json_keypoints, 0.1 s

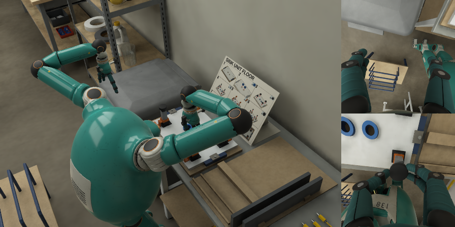R 305 -116 1030, -1 0 -100, -1 -100 0, 32, tips 0 -25 145, 12 25 146, -12 25 146. L 221 454 1075, 0 0 -100, 0 -100 0, 126, tips 0 75 145, 12 -74 147, -12 -74 147. Base. Camera -443 -1043 2158, 44 63 -64, 77 -63 -9
{"right": {"points": [305.9, -115.6, 1150.2, 305.3, -89.6, 1030.2, 304.8, -142.0, 1030.3], "thumb": [0.0, -24.9, 145.0], "index": [11.5, 24.5, 146.2], "middle": [-11.5, 24.7, 146.4]}, "left": {"points": [220.8, 454.1, 1195.3, 220.7, 381.0, 1075.3, 220.7, 527.1, 1075.2], "thumb": [0.0, 75.1, 145.5], "index": [11.5, -74.1, 146.5], "middle": [-11.5, -74.1, 146.5]}, "base": [0.0, 0.0, 0.000]}

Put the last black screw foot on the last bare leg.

{"right": {"points": [306.0, -115.8, 1145.2, 305.3, -97.1, 1025.3, 304.9, -134.5, 1025.2], "thumb": [0.0, -6.1, 138.1], "index": [11.5, 9.9, 142.1], "middle": [-11.5, 7.9, 141.4]}, "left": {"points": [220.9, 454.0, 1195.2, 220.8, 380.9, 1075.3, 220.8, 527.0, 1075.2]}, "base": [0.1, 0.1, 0.000]}
